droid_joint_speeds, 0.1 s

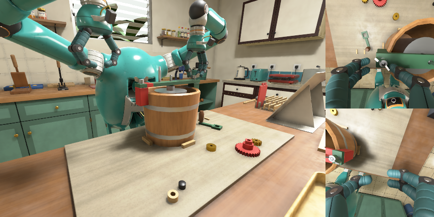R joints 129 88 -70 108 -63 109 -54, 432 -284 287, -2 -1 -100, 29 -96 0, 29, tips 0 -24 129, 12 22 131, -12 23 131. L joints 139 64 -80 108 -60 94 -16, 428 103 262, 0 -1 -100, -3 -100 1, 43, tips 0 31 145, 12 -30 146, -12 -30 147. Torso joints 387. Base. Camera 889 -399 296, -78 56 -28, 59 81 0

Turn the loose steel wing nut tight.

[0.00, 0.00, 0.00, -0.01, 0.00, 0.00, -0.01, 0.77, 0.000, 0.000, 0.000, 0.000, 0.000, 0.000, 0.000, 0.000, 0.000, 0.01, 0.33, 0.03, 0.31, 0.05, 0.01, 0.28, 0.64, 0.000, 0.000, 0.000, 0.000, 0.000, 0.000, 0.000, 0.000, 0.000, 0.000, 0.000, 0.000, 0.00]
